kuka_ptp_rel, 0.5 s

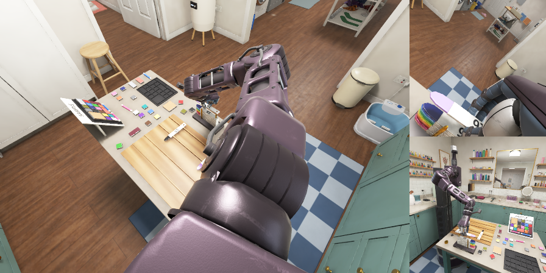R joints 20 80 -55 84 44 -71 128, 320 -584 111, 5 -2 -100, -28 -96 1, 14, tips 13 25 105, 20 51 106, 5 52 105, -9 36 47, -18 35 43. Torso joints 817. Base. Head -64 56. Camera 82 -67 706, 24 -50 -83, -90 -44 0

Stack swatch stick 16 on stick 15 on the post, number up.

PTP_REL {A1 0.16, A2 -4.18, A3 -0.12, A4 -4.90, A5 -1.79, A6 -0.21, A7 0.71}
GRIP(0.6)
SET_thumb({thumb_x -1.1, thumb_y 0.6, thumb_z -0.5})
